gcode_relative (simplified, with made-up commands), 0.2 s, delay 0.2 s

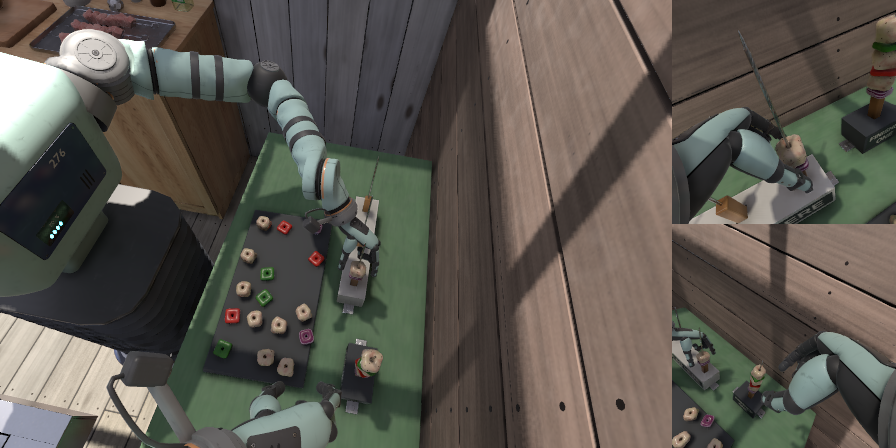R 546 -210 373, -8 41 -91, 98 18 0, 19, tips 13 17 104, 13 62 105, 5 36 62. L 599 40 130, -1 -46 -89, -100 2 0, 37, tips 12 -7 107, 13 -75 107, 5 -38 57. Base. Camera 566 -229 751, -4 51 -86, 98 17 6

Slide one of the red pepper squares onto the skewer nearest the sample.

T1 G91 G1 X-0.4 Y0.0 Z0.2 A0.0 B0.0 C0.0 S19.5
T2 G91 G1 X-0.3 Y0.0 Z0.2 A0.0 B0.0 C0.0 S60.3
